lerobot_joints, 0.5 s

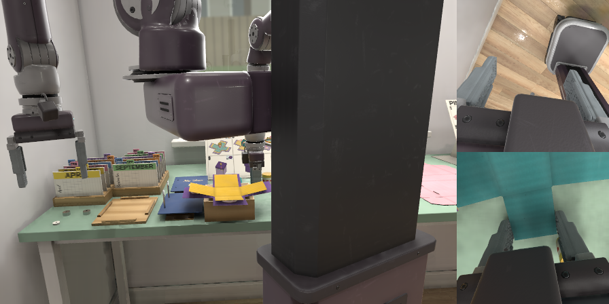R joints 2 67 27 76 -2 10 -66, 443 -200 21, 0 -1 -100, 92 -40 0, 59. L joints 48 28 25 127 -25 0 -23, 232 381 206, 0 0 -100, 0 -100 0, 94. Torso joints 829. Base. Camera -424 314 375, 88 -42 -23, -44 -90 -3
{"right_j1.pos": 1.6, "right_j2.pos": 67.4, "right_j3.pos": 27.3, "right_j4.pos": 75.7, "right_j5.pos": -1.8, "right_j6.pos": 9.5, "right_j7.pos": -66.2, "right_grip.pos": 63, "left_j1.pos": 48.3, "left_j2.pos": 27.5, "left_j3.pos": 25.5, "left_j4.pos": 126.9, "left_j5.pos": -24.9, "left_j6.pos": 0.1, "left_j7.pos": -23.4, "left_grip.pos": 100, "t1.pos": 829.1, "forward.pos": 0.0, "left.pos": 0.0, "turn_left.pos": 0.0}

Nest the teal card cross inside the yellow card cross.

{"right_j1.pos": 2.2, "right_j2.pos": 65.4, "right_j3.pos": 26.9, "right_j4.pos": 76.7, "right_j5.pos": -1.8, "right_j6.pos": 10.9, "right_j7.pos": -66.9, "right_grip.pos": 59, "left_j1.pos": 48.4, "left_j2.pos": 27.5, "left_j3.pos": 25.5, "left_j4.pos": 126.9, "left_j5.pos": -24.9, "left_j6.pos": 0.1, "left_j7.pos": -23.4, "left_grip.pos": 100, "t1.pos": 829.0, "forward.pos": 0.0, "left.pos": 0.2, "turn_left.pos": 0.0}
